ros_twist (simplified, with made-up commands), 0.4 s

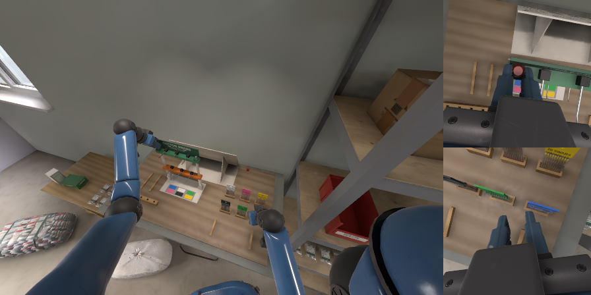R 387 -229 941, 48 -3 -88, -5 -100 1, 24. L 771 200 1110, 43 -25 -86, -51 -86 -1, 15. Base. Head -12 44. Camera 111 -16 1673, 71 -14 -69, -20 -98 0

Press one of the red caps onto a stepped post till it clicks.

right_twist: {linear: {x: 0.000, y: 0.000, z: 0.000}, angular: {x: 0.00, y: 0.00, z: 0.00}}
right_gripper: {position: 0.024}
left_twist: {linear: {x: 0.002, y: -0.001, z: -0.018}, angular: {x: 0.01, y: 0.05, z: 0.00}}
left_gripper: {position: 0.000}
cmd_vel: {linear: {x: 0.000, y: 0.000}, angular: {z: 0.000}}
head: {pan: 0.00, tilt: 0.00}
